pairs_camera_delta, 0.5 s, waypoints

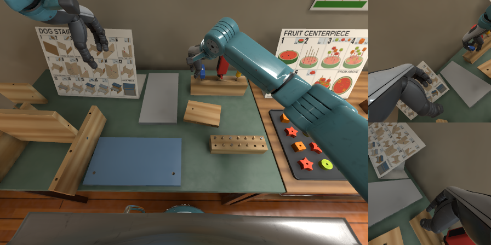R 40 -203 598, -3 50 86, -34 -82 46, 11, tips 15 28 124, 15 65 125, 7 43 74. L -224 -177 388, 1 55 84, -3 84 -54, 58, tips 15 -10 124, 21 -83 125, 4 -83 125. Base. Camera 1366, 0 -56 -83

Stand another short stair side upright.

R: position x=+0 y=+0 z=+0 grip=+1 thumb thumb_x=+0 thumb_y=+0 thumb_z=+0 index index_x=+0 index_y=-1 index_z=+0 middle middle_x=+0 middle_y=+0 middle_z=+0 | L: position x=+1 y=+0 z=+0 thumb thumb_x=+0 thumb_y=+0 thumb_z=+0 index index_x=+1 index_y=+0 index_z=+0 middle middle_x=+0 middle_y=+0 middle_z=+0 | base forward=+2 left=-11 turn_left=+0.0
